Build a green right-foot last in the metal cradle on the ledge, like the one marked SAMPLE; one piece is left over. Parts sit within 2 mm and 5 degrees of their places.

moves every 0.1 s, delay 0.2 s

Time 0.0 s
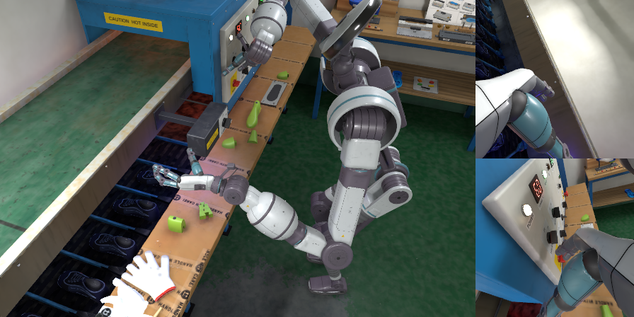C543 R494727648430569518544523587119t521486652i530630654m506630655e560655710 L443742511438483576578497563119t521513652i530370654m506370654e592813463

hold
R500495498498501499500 L502502492497501498500t500497501i500503501m500504500
R501488496495502497500 L504506479493504495500t500493501i500507501m500507500
R502481493493503495500 L505510467488506492500t500490501i500510501m500510500e510456424
R502476491491503493500 L505515462483508489500t500489500i500510500m500511500e510446420
R502473491489504492500 L502519466480509488500t500490500i500510500m500511500e504443429
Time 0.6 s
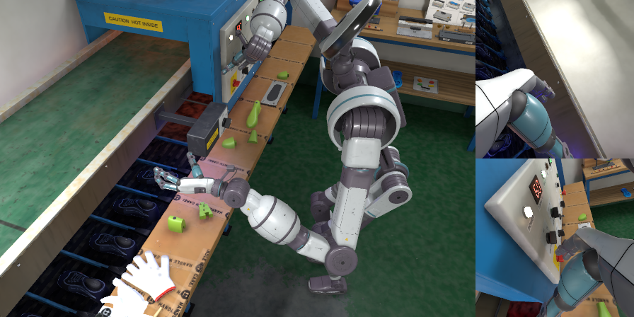C543 R494723647433573515547526584119t521486652i530630654m506630655e562654711 L444745504441494580580498559108t522506653i530378655m506377654e594804446

R502471491488504492500 L492523481476511487500t500490500i500510500m500511500e488445443
R501469491487504491500 L484527498474512487500t500490500i500510500m500511500e471444454
R500468491487505491500 L483527514473512487500t500489500i500510500m500511500e460448465
R501470491487505491500 L488527523472511487500t500489500i500510500m500510500
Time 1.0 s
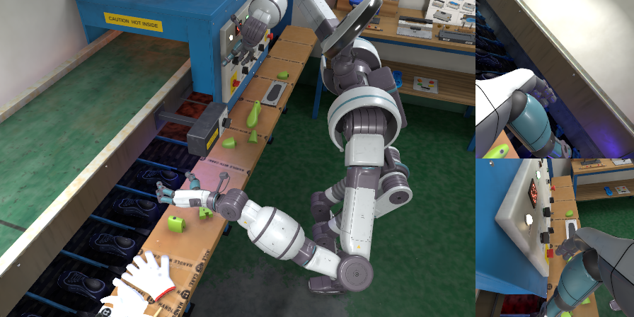C543 R496711642443582506555533576119t521486652i530630654m506630655e566650711 L443756496455530584588500547082t522494653i530391655m506391654e590781421

R502472491488504492500 L499528525471510488500t500497500i500501500m500501500
R502476493490503493500e503494498 L510530524470510489500t500501500i500499500m500501500
R502481495492503494500e503494498 L519532522470509490500t500499500i500502500m500502500
R501486496494502496500 L525532519470507490500t499500500i500501500m500501500
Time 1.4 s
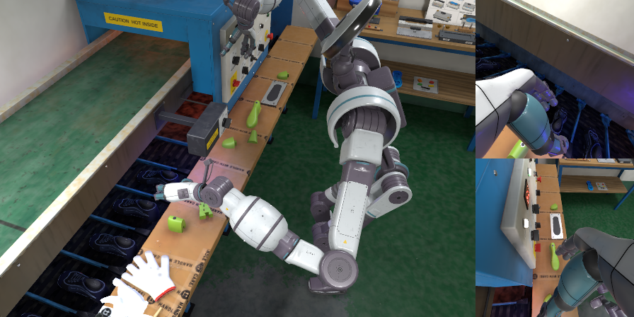C543 R497700638453588495564538566119t521486652i530630654m506630655e567648711 L442770505476568569594500533069t522486653i530397655m506398654e574767415

R500493497496501498500 L531535518469504490500t500494500i500504500m500502500
L533536518470501491500t500499500i500501500m500502500
R500500501 L532534517474500493500t500498500m500501500
R500500501 L528531514480500495500t500494499i500504499m500503499
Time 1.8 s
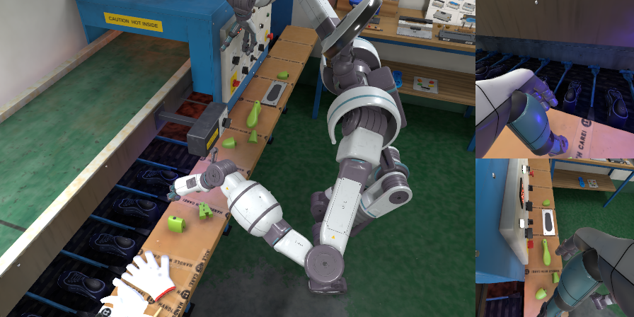C543 R498696636457590490567539563119t521486652i530630654m506630655e568647710 L455786510490593535596500527063t521483653i530400655m506400655e565765418

L520527510489500497500t500498500i500502500m500501500
L513523506t500501500i500501500
L506514502499501499500i500499500m500499500
Li500499500m500499500
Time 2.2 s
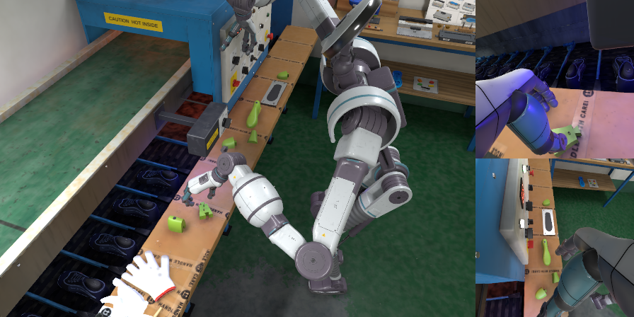C543 R498696637456590490567540563119t521486652i530630654m506630655e568647711 L464798514495598517596500528059t521481653i530402655m506402654e563770422

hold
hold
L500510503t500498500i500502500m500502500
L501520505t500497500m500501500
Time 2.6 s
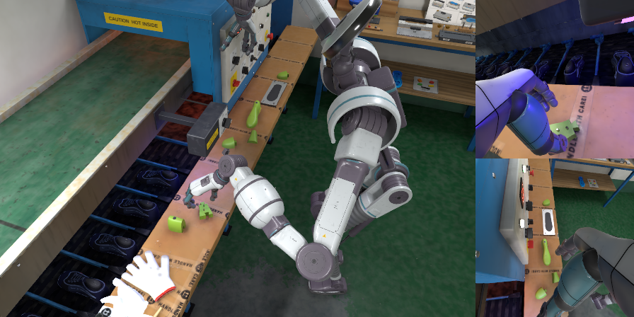C543 R498696637456589490567540563119t521486652i530630654m506630655e568647711 L465799514495598517596500527061t521483653i530401655m506401654e563770422

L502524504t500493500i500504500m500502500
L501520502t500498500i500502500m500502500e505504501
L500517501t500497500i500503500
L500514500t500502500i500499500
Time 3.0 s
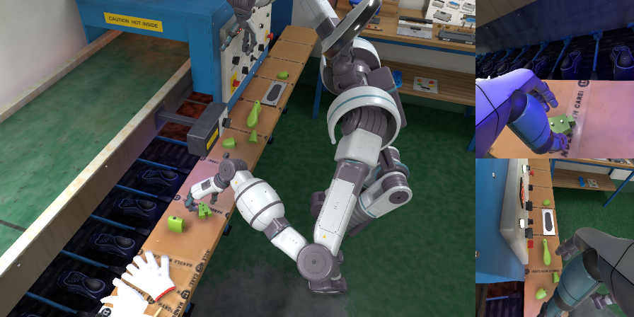C543 R498696637456589490567540563119t521486652i530630654m506630655e568647711 L465808516496598517596500527054t521478653i530405655m506403654e565773423

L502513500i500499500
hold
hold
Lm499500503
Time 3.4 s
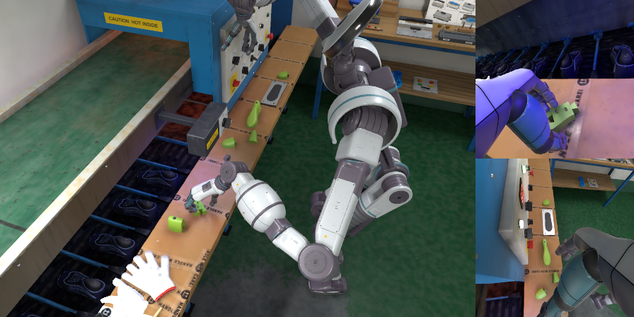C543 R498696637456589490567540563119t521486652i530630654m506630655e568647711 L465809516493599516596503527055t521480653i530404655m506405652e565774423

L501509500
L501501500
L500493501m499499504
L494489505m499498503
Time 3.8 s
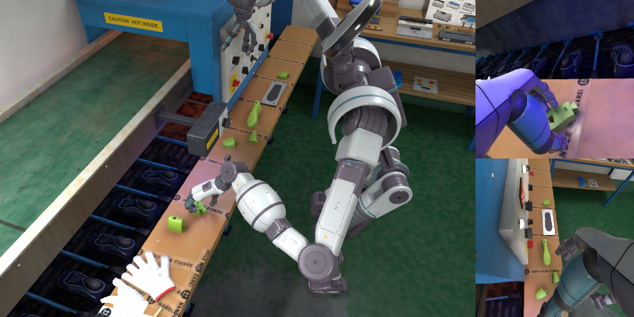C543 R498696637456589490567540563119t521486652i530630654m506630655e568647711 L465808516493599515596502527055t521480653i530404655m506405653e565773423

L487489508m500499501
L486500510m500500499
L488512508501499499500
L493518505
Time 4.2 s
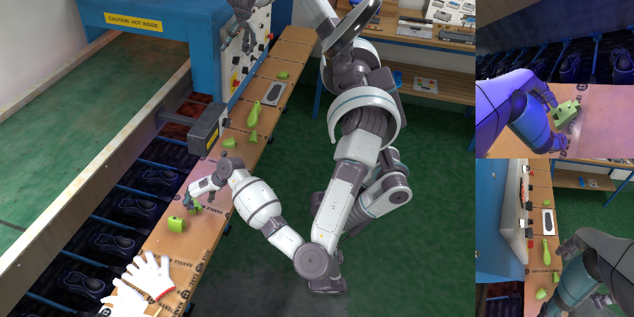C543 R498696637456589490567539563119t521486652i530630654m506630655e568647711 L461806518495598517596500527056t521480653i530404655m505404656e560775427

L496518502m500500499
L500521501500500499500e503504501
L502523501m501496502
L502522502m500494505
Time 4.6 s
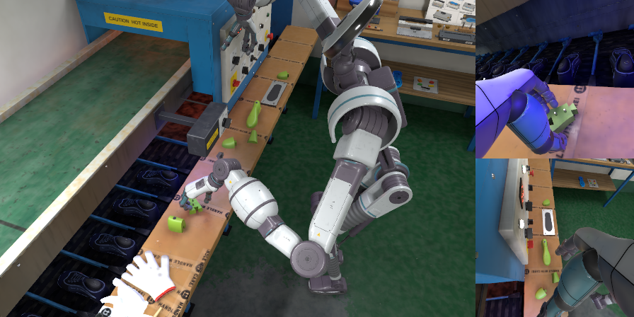C543 R498696637456589490567540563119t521486652i530630654m506630655e568647711 L458809519494598516596502528053t521480653i530404655m506409650e560777429

L503521502m500493507
Lm500492508
Lm500491509
L502519502m499490509
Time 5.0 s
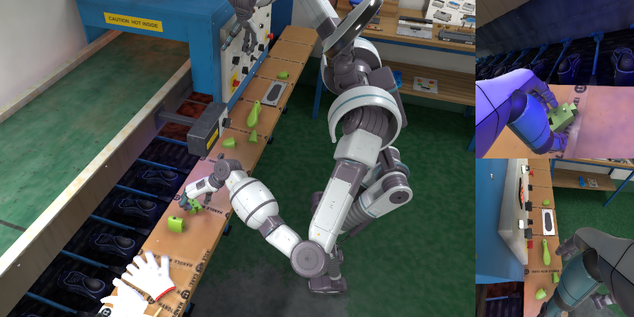C543 R498696637456589490567540563119t521486652i530630654m506630655e568647711 L458810519492599515596504528053t521480653i530404655m506409649e560777429

L501513501
L500506500m499488509
L499501500503500498500m499488508
L499497501502500502500m499487506
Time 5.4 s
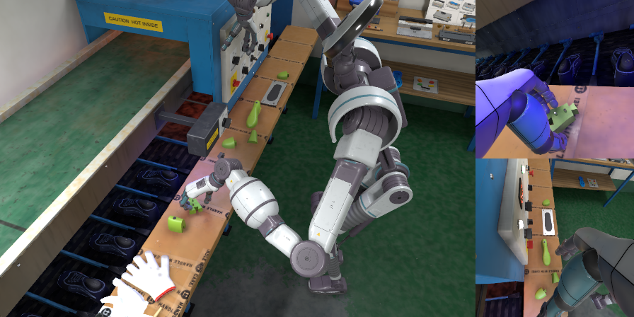C543 R498696637456589490567540563119t521486652i530630654m506630655e568647711 L458808519493599515596503528053t521480653i530404655m506409653e559777429

L497498503501502503500m500486504
L494500506500504503500m500488502
L493500508499505503500m500501498
L493500508499505504500m500506497
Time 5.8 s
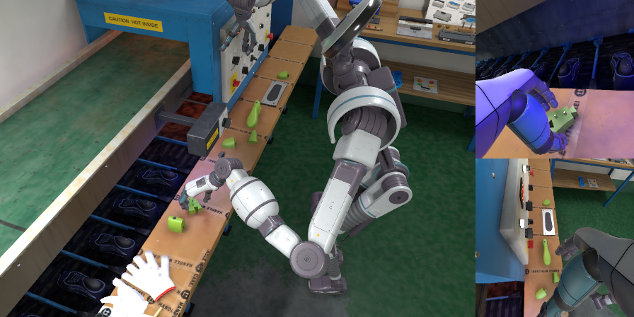C543 R498696637456589490567540563119t521486652i530630654m506630655e568647711 L457807520489598515596507526060t521480653i530404655m505395660e560777429

L496500504500503503500m500507497
L499500501m500506497
hold
hold
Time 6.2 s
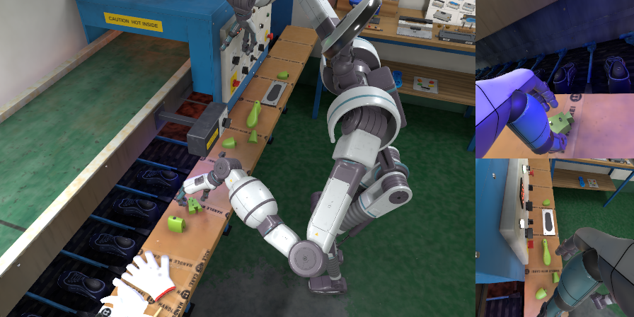C543 R498696637456589490567540563119t521486652i530630654m506630655e568647711 L455807522486598515597511521057t521480653i530404655m505401656e559778430

L499504500501500498500
L498508499501501496500
L497509499501501495500
L498509500501501494500e495497501
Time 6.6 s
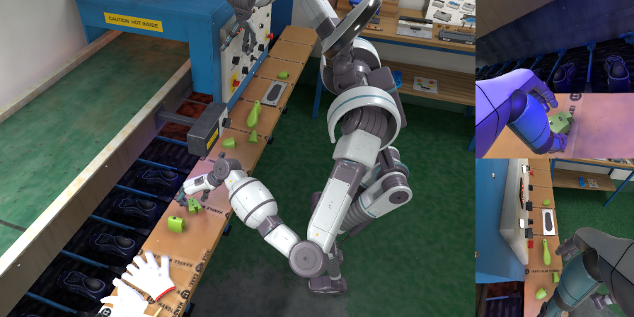C543 R498696637456589490567540563119t521486652i530630654m506630655e568647711 L454809522489598516598508521056t521480653i530404655m505404655e559778430

L499508500501501495500e496497501
L500506499501500496500e498498500
hold
L500501500
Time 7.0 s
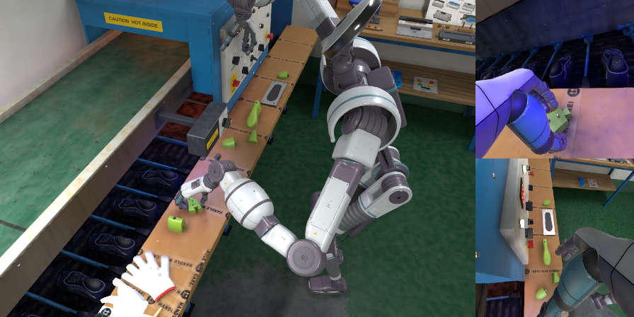C543 R498696637456589490567540563119t521486652i530630654m506630655e568647711 L454812522496598517598500520056t521480653i530404655m505404655e557777430

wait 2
Lt500497500i500504500m500504500
Lt500496500i500505500m500505500
Lt500496500i500505500m500505500
Lt500496500i500505500m500505500
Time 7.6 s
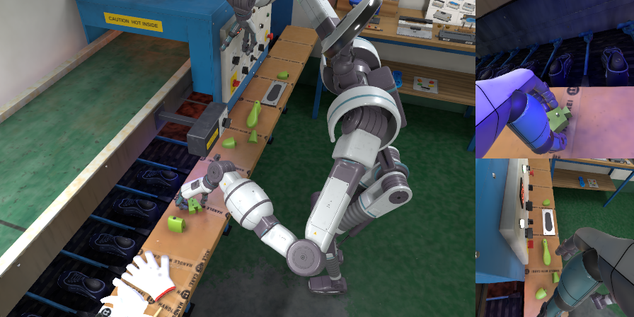C543 R498696637456589490567540563119t521486652i530630654m506630655e568647711 L454812522497598517598500520051t521478653i530407655m505407655e557777430

Lt500496500i500505500m500505500
Lt500496500i500506500m500505500
Lt500501500i500501500m500501500
Lt500496499i500503499m500501499
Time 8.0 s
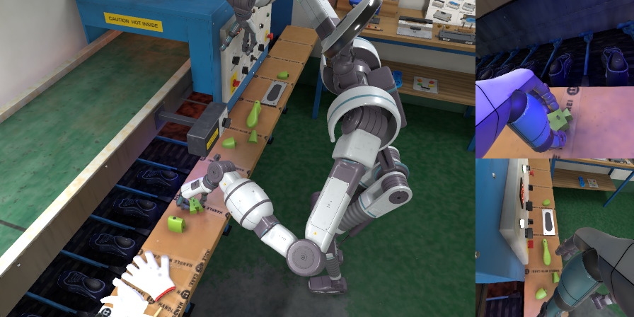C543 R498696637456589490567540563119t521486652i530630654m506630655e568647711 L454812522497598517598500520043t521476653i530413655m505412655e557777430

Lt501491499i500505499m501502499
Lt501487498i500507498m501503499
L503496499500501501500
L508490497499503502500t501488498i500508498m500505499
L516485493499507505500
L525483490499511507500
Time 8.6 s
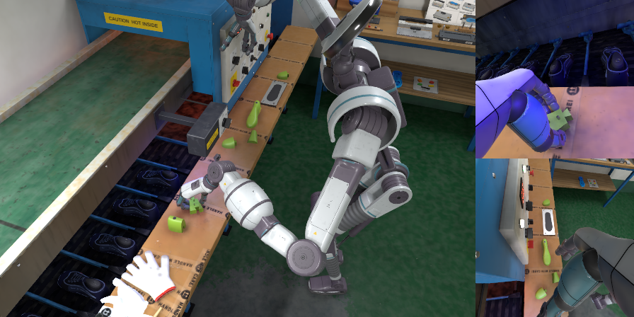C543 R498696637456590490567540563119t521486652i530630654m506630655e568647711 L455811522496598517598501519041t521474653i530413654m506412654e558776429

L531484488500513509500
L532485488501515511500
L532486488501515511500e536458461
L530486488501514510500
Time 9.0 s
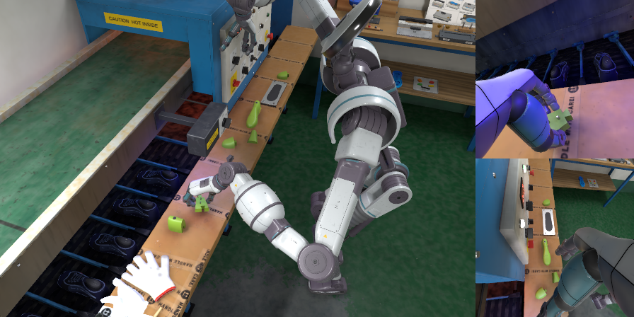C543 R498696637456589490567540563119t521486652i530630654m506630655e568647711 L465804518487598517599512503040t522474653i530414654m506412654e571765415

L528487489502513509500
L527488490502511507500
L520491493502508504500
L510496496
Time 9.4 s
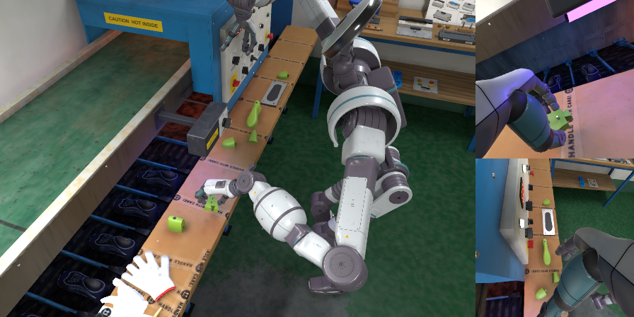C543 R498696637456589490567540563119t521486652i530630654m506630655e568647711 L477799513477595521595527484040t522474653i530414654m506412654e584746402

L502499499
L499500500500500500500
hold
hold
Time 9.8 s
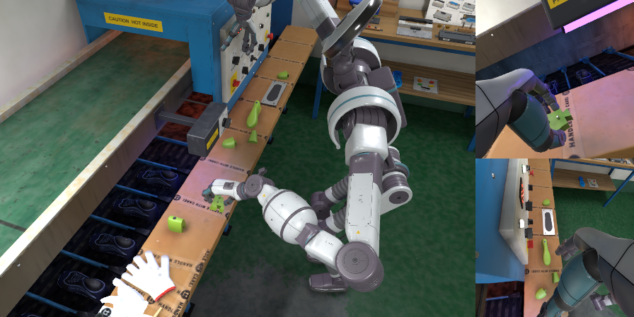C543 R498696637456589490567540563119t521486652i530630654m506630655e568647711 L481797512476594524594529480040t522474653i530414654m506412654e586741400

B499499500
B498496498
B495492496
B492488494
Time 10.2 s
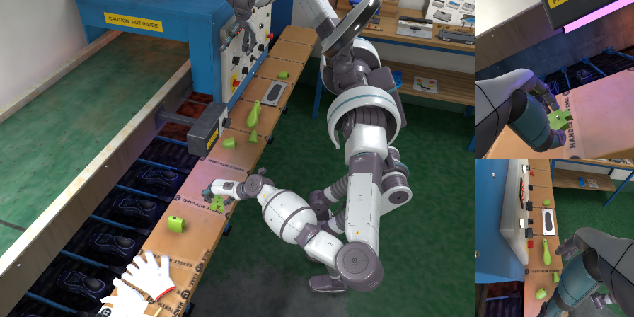C543 R498696637456590490567539563119t521486652i530630654m506630655e569647711 L481797512476594524593529480040t522474653i530414654m506412654e586741400

B490484492
B488480490
B485477489
B482474487
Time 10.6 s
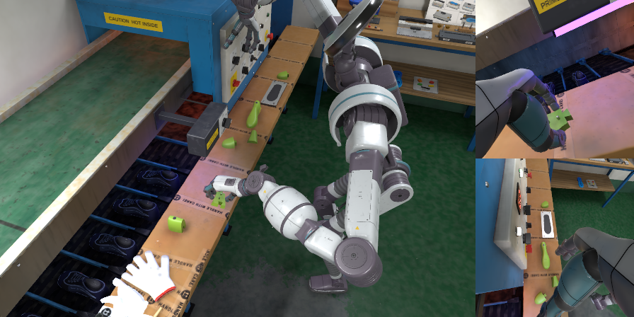C543 R503696644456590491569539561119t521486652i530630654m506630655e576647718 L484797520476594524593529478040t522474653i530414654m506412654e587741407

B481471486
B479468484
B478465483
B476464482
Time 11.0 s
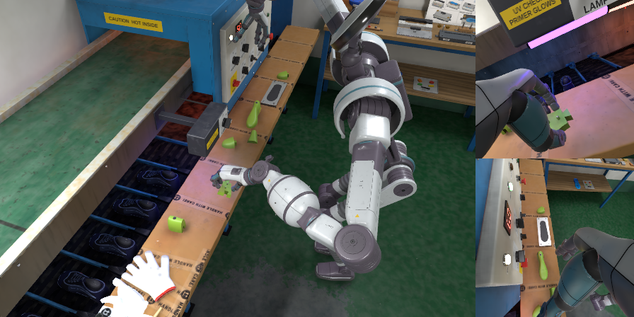C543 R515696660456590493571539559119t521486652i530630654m506630655e592647732 L491797536477594525592529475040t522474653i530414654m506412654e590741420

B476463482
B475462481
B474461481
B474460480
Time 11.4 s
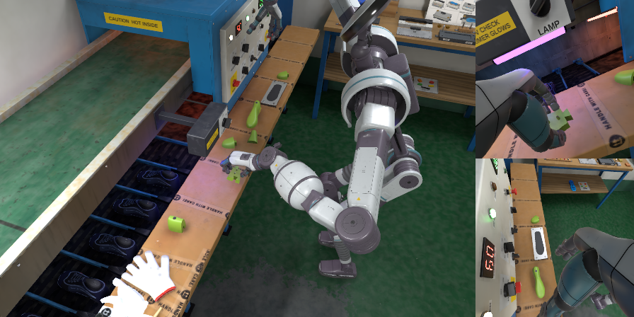C543 R532696680456589495574540555119t521486652i530630654m506630655e613647748 L501797558478594526591529470040t522474653i530414654m506412654e593741437

B474461481
B475462481
B476463482
B477464482
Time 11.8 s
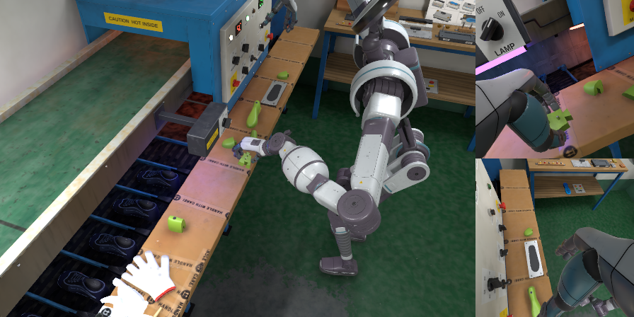C543 R551696701455589498577540550119t521486652i530630654m506630655e635647764 L514797581480594527589529465040t522474653i530414654m506412654e599741455

B478467484
B480469485
B482472486
B484475487
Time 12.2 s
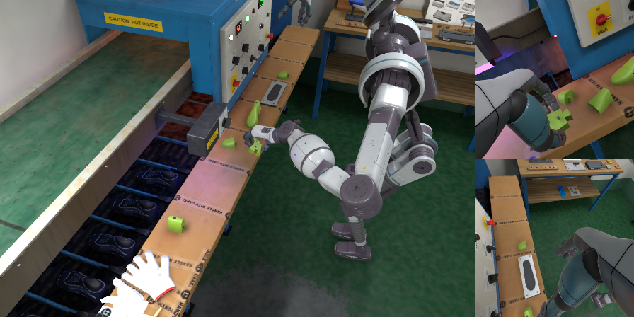C543 R569696719455589500579540547119t521486652i530630654m506630655e656647777 L526797601481594528587529460040t522474653i530414654m506412654e604741470

B486478489
B488482491
B491486493
B494490495
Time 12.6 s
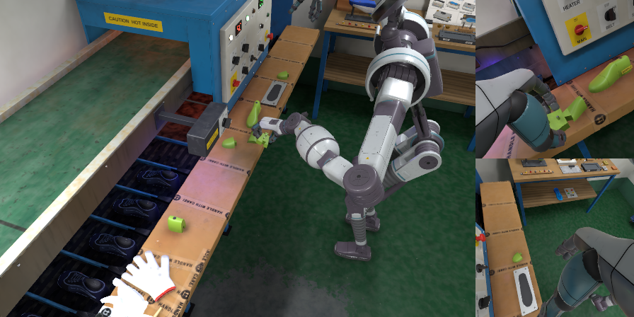C543 R582696731455589501581540544119t521486652i530630654m506630655e670647785 L535797614482594529585529457040t522474653i530414654m506412654e608741480

L499501499 B496494497
hold
hold
Lt502487498i500507499
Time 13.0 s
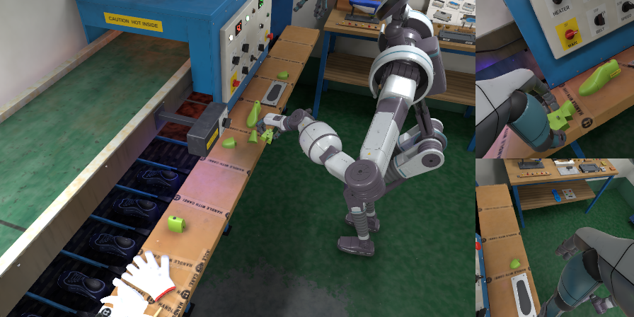C543 R587696735455589502581540543119t521486652i530630654m506630655e674647787 L538797619482594529585529456040t522474653i530414654m506412654e609741483

hold
hold
hold
hold
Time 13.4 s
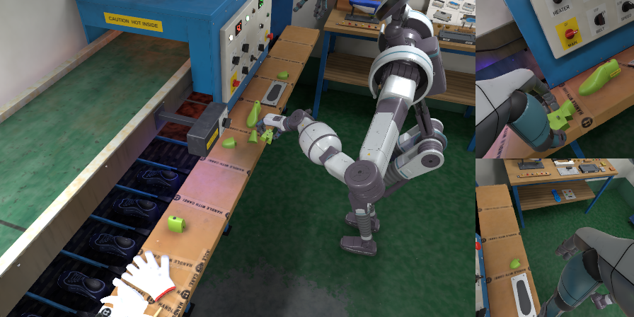C543 R587696734455590502581539543119t521486652i530630654m506630655e674647787 L538797619483594529585529456040t522474653i530413655m506412655e609741483

hold
L502500514499500499500
L505501530499500498500
L507502544498500497500
